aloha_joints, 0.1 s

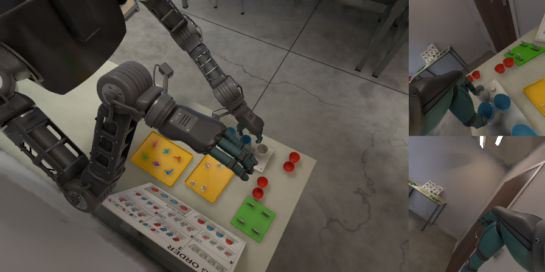R joints 48 13 -26 121 3 -98 30, 587 -119 521, 50 1 -87, 87 0 50, 96, tips 15 -12 123, 21 106 124, 4 106 125, -13 107 122. L joints 12 21 -32 102 3 -69 38, 535 147 89, 1 -1 -100, -100 -2 -1, 34, tips 15 -13 124, 15 -81 125, 6 -44 74, -10 -40 66. Torso joints 469. Base. Camera 684 -288 995, -29 35 -89, 84 53 -7
[0.218, 0.369, -0.561, 1.774, 0.046, -1.213, 0.664, 0.36, 0.015, -0.013, 0.124, 0.015, -0.081, 0.125, 0.006, -0.044, 0.074, -0.010, -0.040, 0.066, 0.836, 0.229, -0.462, 2.107, 0.054, -1.705, 0.519, 1.00, 0.015, -0.012, 0.123, 0.021, 0.106, 0.124, 0.004, 0.106, 0.125, -0.013, 0.107, 0.122, 0.469, 0.000, 0.000, 0.000]

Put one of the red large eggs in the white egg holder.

[0.311, 0.357, -0.533, 1.661, 0.141, -1.173, 0.592, 0.37, 0.015, -0.012, 0.124, 0.015, -0.081, 0.125, 0.006, -0.044, 0.073, -0.010, -0.040, 0.065, 0.836, 0.229, -0.462, 2.106, 0.054, -1.704, 0.518, 1.00, 0.015, -0.012, 0.123, 0.021, 0.106, 0.124, 0.004, 0.106, 0.125, -0.013, 0.107, 0.122, 0.469, 0.000, 0.000, 0.000]
